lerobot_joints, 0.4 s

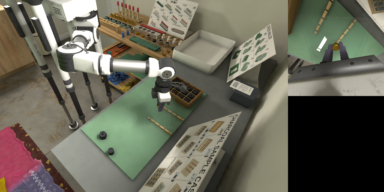R joints 56 102 -94 92 -78 86 -7, 779 -94 919, -1 -2 -100, 67 -74 1, 21. Torso joints 610. Base. Camera 995 -563 1526, -38 58 -72, 82 56 2
{"j1.pos": 55.7, "j2.pos": 102.1, "j3.pos": -94.1, "j4.pos": 92.1, "j5.pos": -78.5, "j6.pos": 86.5, "j7.pos": -6.8, "grip.pos": 19, "t1.pos": 610.2, "forward.pos": 0.0, "left.pos": 0.0, "turn_left.pos": 0.0}

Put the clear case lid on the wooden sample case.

{"j1.pos": 47.2, "j2.pos": 102.0, "j3.pos": -93.6, "j4.pos": 93.2, "j5.pos": -79.4, "j6.pos": 86.8, "j7.pos": -14.9, "grip.pos": 0, "t1.pos": 610.3, "forward.pos": -0.2, "left.pos": 0.0, "turn_left.pos": 0.0}
